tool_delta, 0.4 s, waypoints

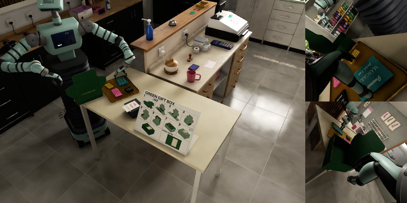R -756 1078 1478, 17 98 -9, 98 -17 -3, 26, tips 13 20 105, 18 59 105, 3 58 105. L -308 1191 1722, -1 100 0, 88 1 47, 81, tips 13 17 100, 18 -94 101, 3 -94 103. Base. Camera 2113, -1 65 76, 100 2 0

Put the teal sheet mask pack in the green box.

R501500499500500498500t500500500i500500500m500500500 L501503502499500500500t500497501i500503501m500502500 B500500500
